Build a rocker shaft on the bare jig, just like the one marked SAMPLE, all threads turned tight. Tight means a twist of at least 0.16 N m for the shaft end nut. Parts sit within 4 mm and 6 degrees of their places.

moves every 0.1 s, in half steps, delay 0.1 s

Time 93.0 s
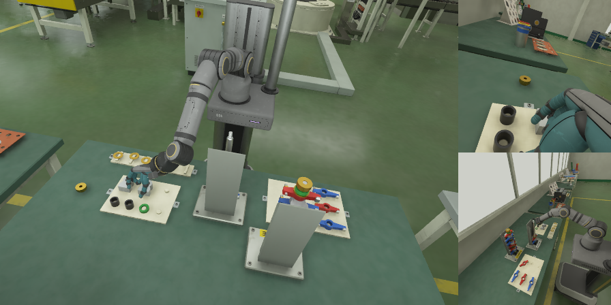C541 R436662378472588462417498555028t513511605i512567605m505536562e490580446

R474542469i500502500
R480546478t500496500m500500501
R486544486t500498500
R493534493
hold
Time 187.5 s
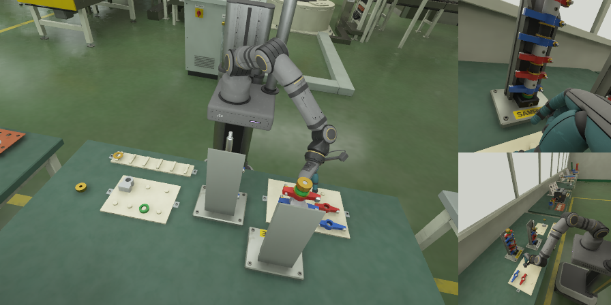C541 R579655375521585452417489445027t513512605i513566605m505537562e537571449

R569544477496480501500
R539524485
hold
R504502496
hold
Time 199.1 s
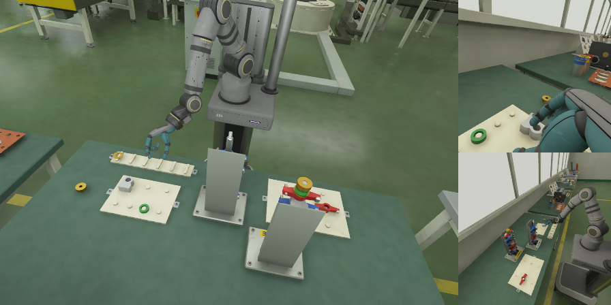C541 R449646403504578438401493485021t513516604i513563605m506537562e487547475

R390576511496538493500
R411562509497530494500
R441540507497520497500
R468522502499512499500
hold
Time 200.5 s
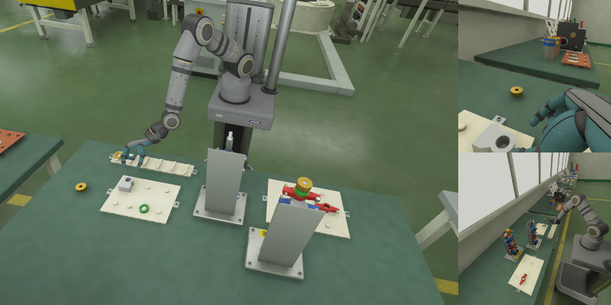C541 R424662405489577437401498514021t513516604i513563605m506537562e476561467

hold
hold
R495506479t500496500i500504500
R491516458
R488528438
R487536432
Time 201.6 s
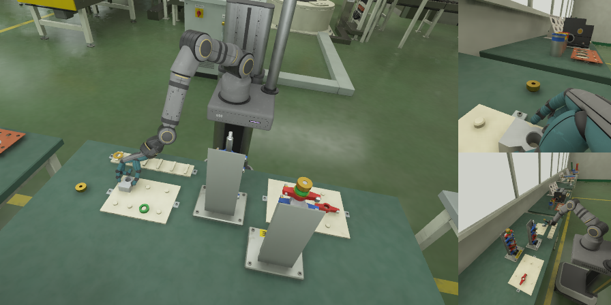C541 R422671394490577437401498514027t513512604i513566605m506537562e475572459

hold
hold
Rt500504500i500497500
Rt500506500i500492500
Rt500506500i500490500
Rt500505500i500495500
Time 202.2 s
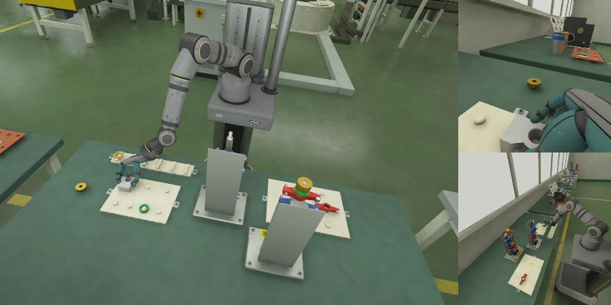C541 R422672393489577437401498514023t513515605i513563605m506537562e475573458

Rt500504500i500496500
Rt500502499
Rt500506499i500493499m500500498
Ri501493498m500500497
R500496500t501508499i501492498
R503480500i501492498m500500497
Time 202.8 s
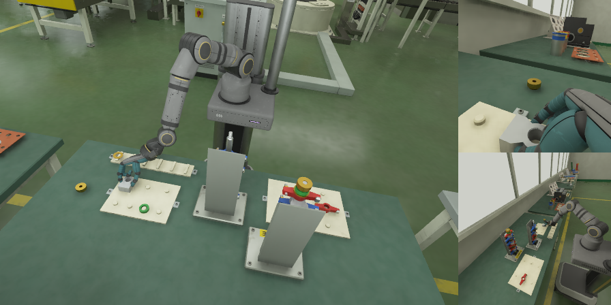C541 R422672393489577437401498514016t513518604i513557605m506537560e475573459

R506460500t501508499
R523440497t501506499i501495499m500500497
R542424494e536438515
R568410487t501507499i501494499m500500497e550424517
R586398486t501509498i501492498
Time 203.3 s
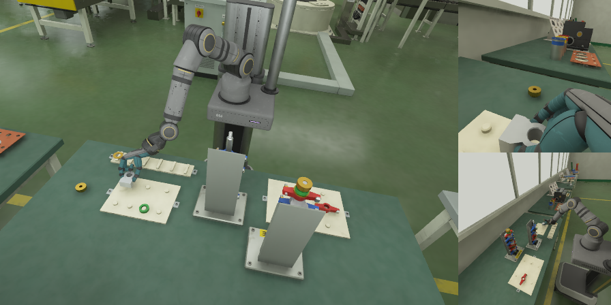C541 R425665393489577437401498514016t513519605i513557605m506537557e478567460

R599392484t501510498i501491498m500500498
R606390482t501511497i501489497m500501498
R606390482t501512497i502488497
R606388482
R606388482
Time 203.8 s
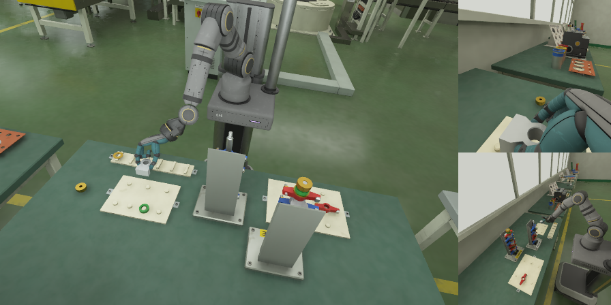C541 R444643390489577437401498514015t513520604i513557605m506538553e491551465

R606388482
R609388482m500500499
R606388482
R609388482
R607388481
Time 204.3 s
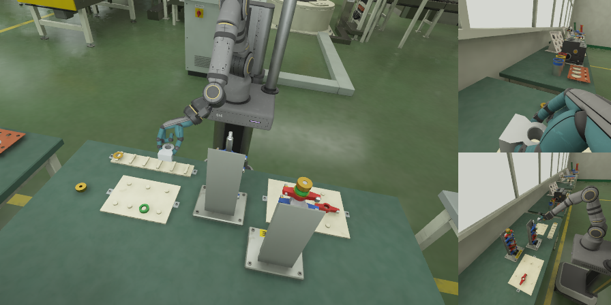C541 R462624387489576436401498514015t513520604i514557605m506538553e503541475

R607386481
R607386481
R606388482
R607392484
R611406482
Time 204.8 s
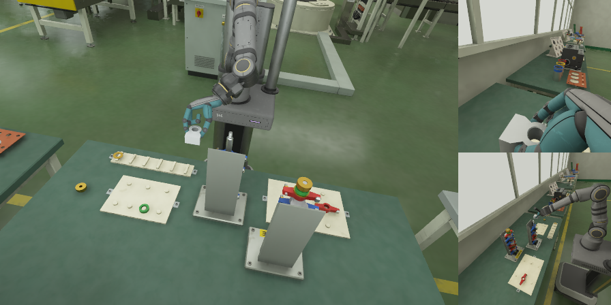C541 R483603383489577437401498514015t513520604i514557605m506538552e510537483

R614426482
R603464483500502500500
R583498486
R552514489
R527514495
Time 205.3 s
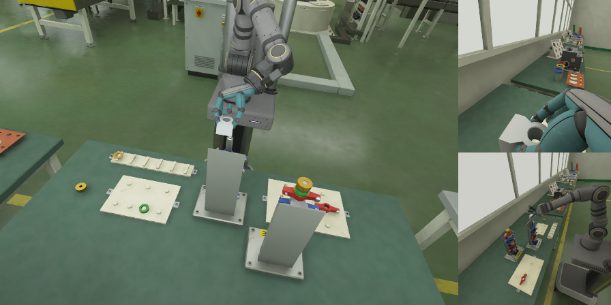C541 R503590380489577437401498515015t513520604i514557605m506538552e514537481

hold
hold
hold
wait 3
R496498499t503512498
hold
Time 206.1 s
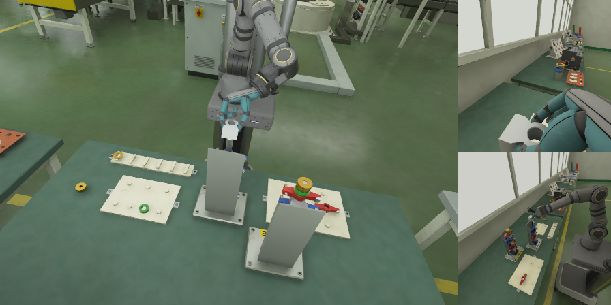C541 R506592380489577437401498515015t513520604i514557605m506538552e514538479

hold
hold
hold
R500514503
R500528506
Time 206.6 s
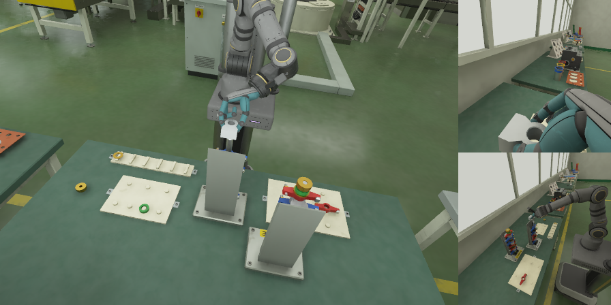C541 R506592379489577437401498515015t514520605i514557605m506538552e514538479

R500544506
R500552503t500512497
R500560503
R500568500
R499574501
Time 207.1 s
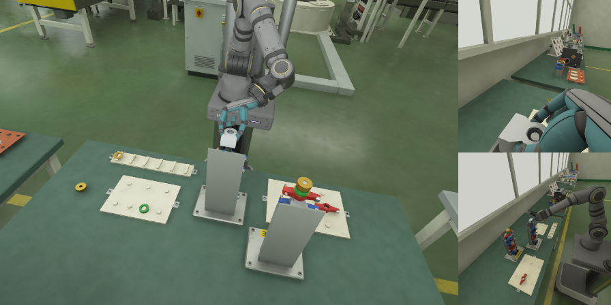C541 R506601380489577437401498515015t514520605i514557605m506538552e514539477

R499572501
R499554501
hold
hold
hold
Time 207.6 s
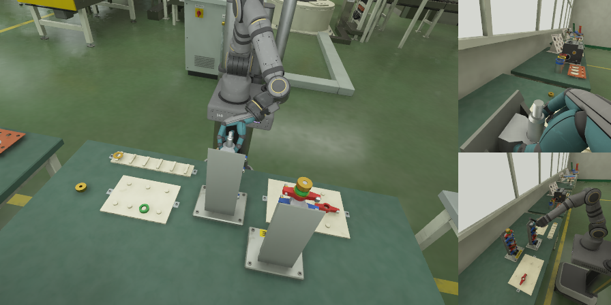C541 R507612380489577437401498515015t514520605i514557605m506538552e514541473

hold
Rt500509498i500491498
Rt500503499i500497499
Rt500499500i500501500
Rt500499500i501501500
Rt500499500i501502500
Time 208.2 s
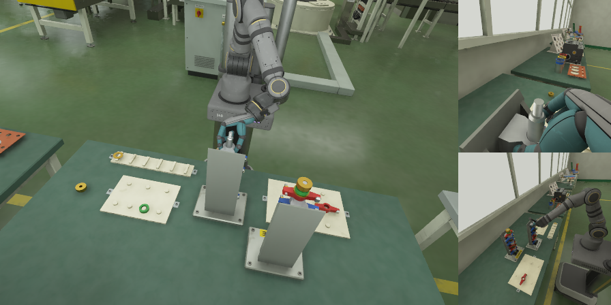C541 R506612380489577437401498515017t514519605i513558605m506538552e514541472

Rt500498500i500502500
R499500499t500495500i500506500m500500502
Rt500494500i500507500m500499505
Rt499495500i499506500
Rt499498500m499500505
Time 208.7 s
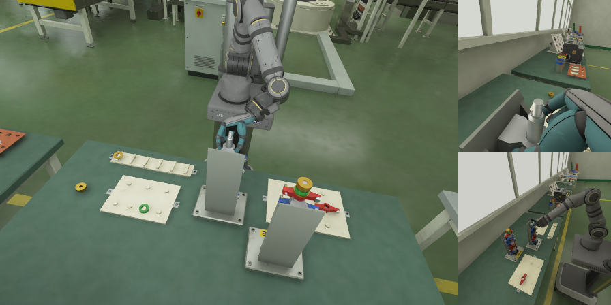C541 R506612380489577437401498515024t513514605i514563605m506537554e514541472

Rm499500505
hold
R499500504m500500503
R502496521
R506494542
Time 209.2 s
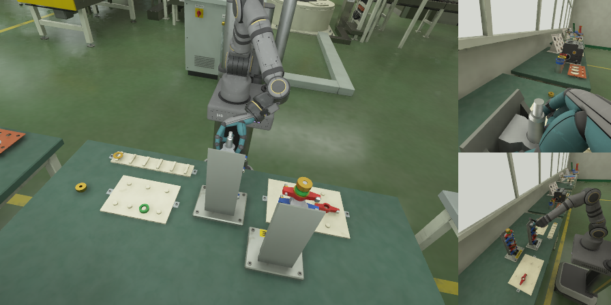C541 R506612380489577437401498515027t513512605i513566605m505537561e514541472

R520494566500496500500
R538504576501492501500
R569526561503482503500
R595550534504474504500
R612568511506468506500
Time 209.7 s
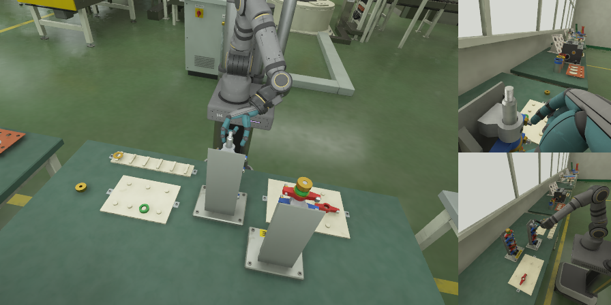C541 R510612389490576436401498513027t513512605i513566605m505537562e516537480

R622576498504464507500
R626580493504464507500e523540430
R627580492504464507500
R627580492506464506500
R627578492504464504500
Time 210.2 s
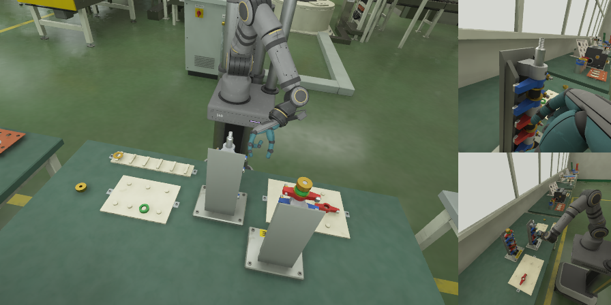C541 R532625392500578438401493492027t513512605i513566605m505537562e520543470

R626578493504462504500
R627580495503462506500
R626580493503462506500
R627580492503462506500
R627578492506462506500
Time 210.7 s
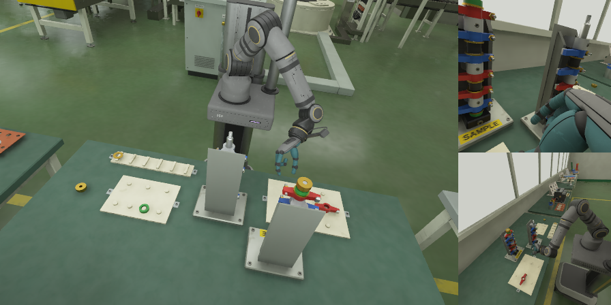C541 R559641390512580442407489466027t513512605i513567605m505537562e529554458

R627578492506462506500
R624578492506464506500
R619574492503466506500
R600564494501470504500
R581550494501476504500
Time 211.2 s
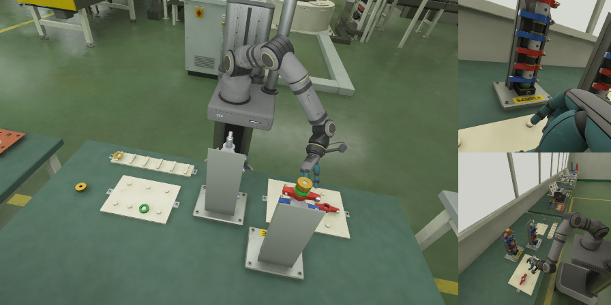C541 R584657389521583449418487444027t513512605i513567605m505537562e541569452

R551532496501484501500
hold
hold
hold
hold
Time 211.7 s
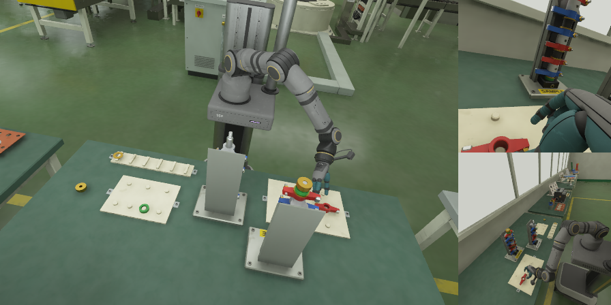C541 R595663388525584452425486436027t513512605i513567605m505537562e547577451

hold
R510508490500498500500
R519518480
R525532474
R525540474
R518544481
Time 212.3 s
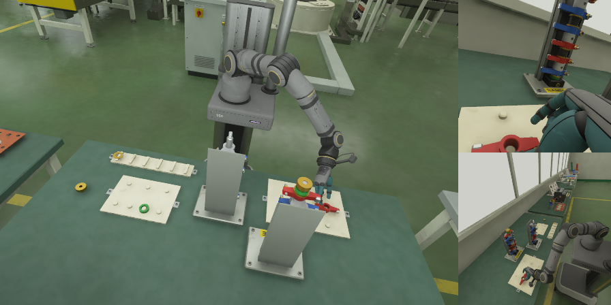C541 R598666385526584452425486435027t513512605i513567605m505537562e549581451

R511544488
R506532494
hold
hold
hold
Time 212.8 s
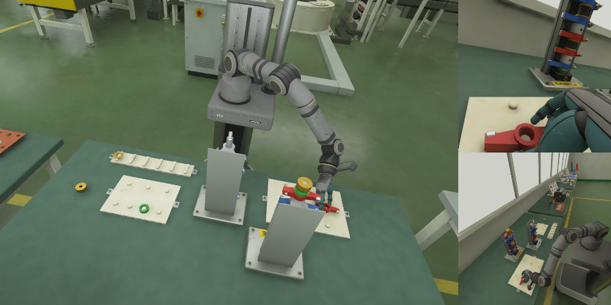C541 R600673383526584452425486435027t513512605i513567605m505537562e552588451

hold
R497506497t499505500i500495500
hold
Ri500495500
R497506497t499505500i500495500
Ri500495500
Rt498505500i500496500
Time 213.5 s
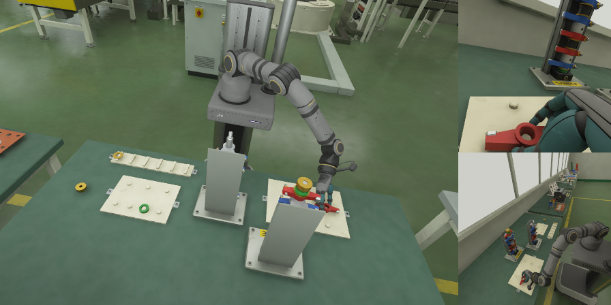C541 R600673383526584452425486435021t514516605i513561605m505537562e552589451

Rt498501499
Rt499507498i501493498m500500499
Rt499513497i502487496m500500497
Rt499517496i502484495
Ri502486496m500500497
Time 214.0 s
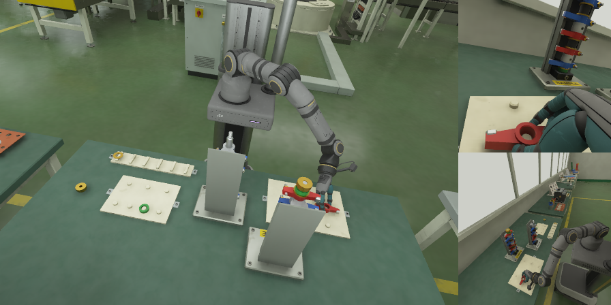C541 R600673383526584452425486435016t515519604i513557605m505537560e552589451

R496500499i502486496m500500497
R494482500
R489462500m500500497
R470438499t499513497i501488497
R445420500t501508499i500493499m500500498
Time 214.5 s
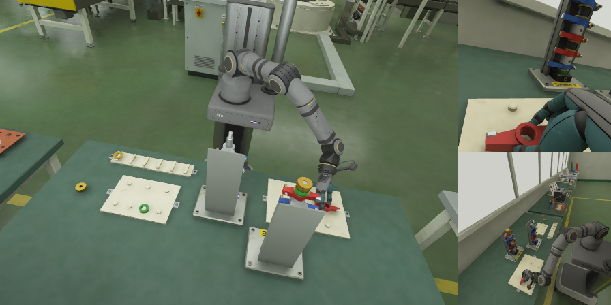C541 R599671383526584452425486435015t513519604i514557605m505537556e551588451

R418404499t502506499i500494499m500500498
R398396499t502508498i501492498m500500498
R387390499t501510498i501490497m500501498
R381388499t501512497i501489497
R380386498t501514497i501488497
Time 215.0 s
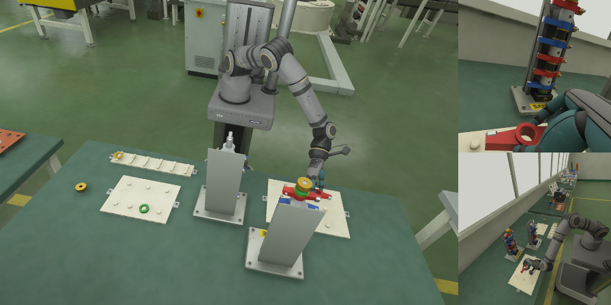C541 R584653383526584452425486435016t514519604i513557605m505538553e540568452

R378386499t501516496i502487496
R378386499i502486496
R378386499
R378386499
R380386501
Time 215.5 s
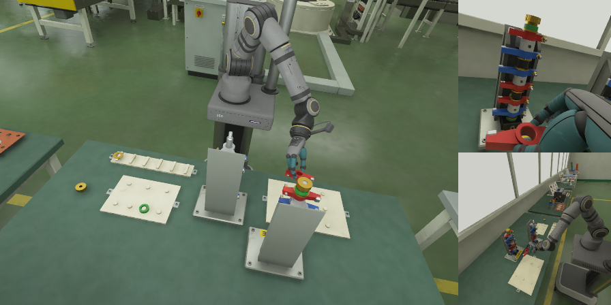C541 R561631383526584452425486435016t514519604i512557605m505538553e524548463

R380386501
R381388499
R381388499
R381388499
R381386499
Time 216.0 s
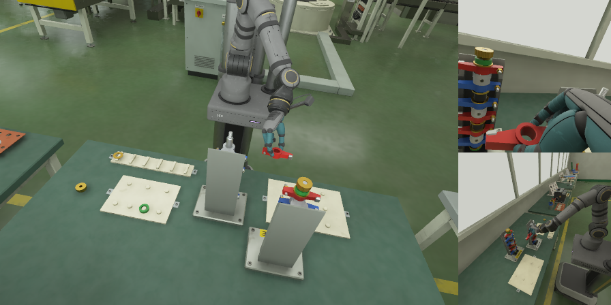C541 R541612383526584452425486435016t514519604i512557605m505538553e516537483

R380388498
R377400498
R375420497
R388460498
R408496497
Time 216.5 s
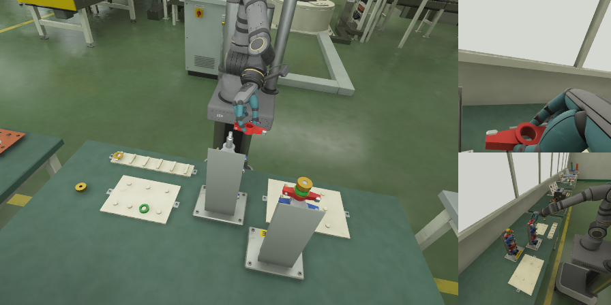C541 R516592382526584452425486435016t514519604i512557605m505538553e516534497

R441514498
hold
R486506500
hold
hold
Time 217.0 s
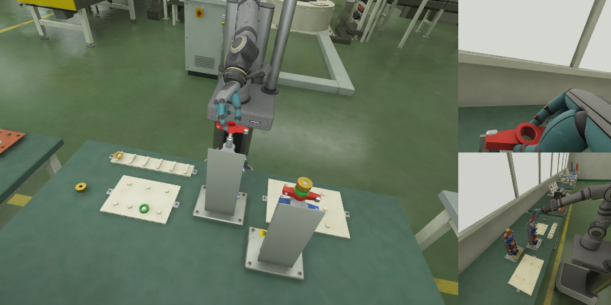C541 R506593382526584452425486435016t514519604i512557605m505538553e515534497

hold
R500506500501498499500
R501514499503494500500
R501526499503492500500
R500538497
R499546499
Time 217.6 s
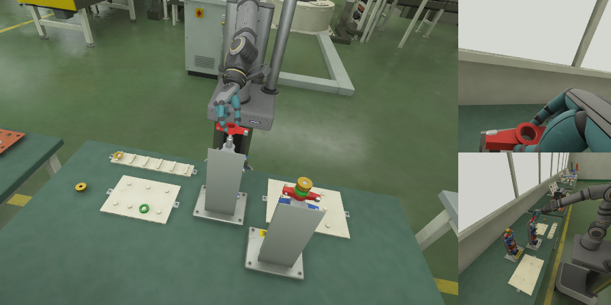C541 R507595382527584453427487433016t514519604i512557605m505538553e515534497

R499550499
R499552499
R500550500
R500538500
hold
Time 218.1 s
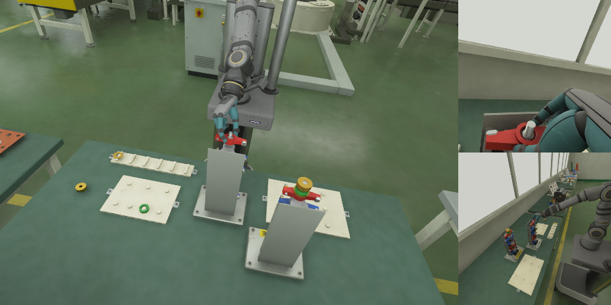C541 R507603382527585454428487432016t514519604i512557605m505538553e513534493

hold
hold
hold
hold
Rt502512497i502489497
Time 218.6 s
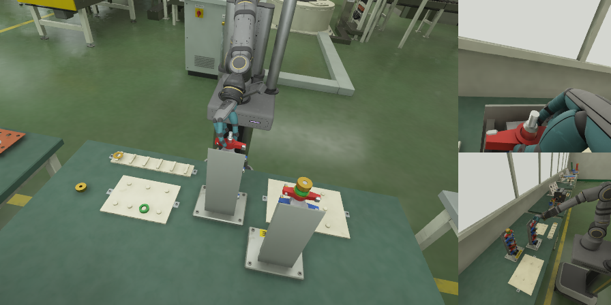C541 R507607382527585454428487432016t514519604i512557605m505538553e513534492

Rt501504499i501496499
Rt500499500i500501500
Rt500499500i500501500
Rt500498500i500501500
Rt500498500i500502500
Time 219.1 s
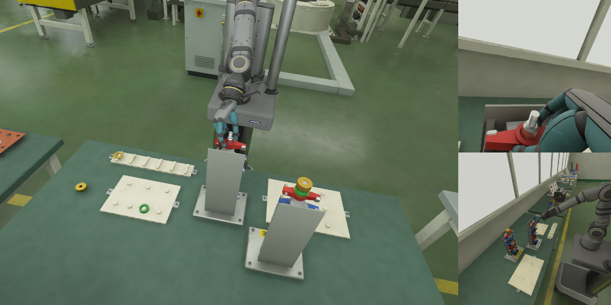C541 R507607382527585454428487432018t514518604i512559605m505538553e513534492

Rt500498500
Rt500499500
R497498500t499500500i500502500m500499504
R496484501m500498506
R489468509m500498506
R469462526m500500505
R446472545501502499500m500500504
